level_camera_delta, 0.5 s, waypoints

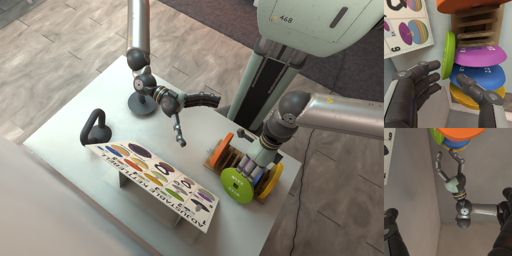R 68 629 325, 81 2 -59, 59 0 81, 126, tips 0 -93 133, 23 91 135, 0 91 135, -23 91 135. L 236 723 203, -11 96 -26, 70 26 66, 27, tips 0 23 145, 23 -22 146, 0 -21 146, -23 -21 147. Base. Camera 899, 5 90 44, 100 -6 0

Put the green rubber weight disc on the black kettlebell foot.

R500500500t500500500i500500500m500500500r500500500 L496555482503498499501t500500500i500501500m500501500r500500500 B500500500
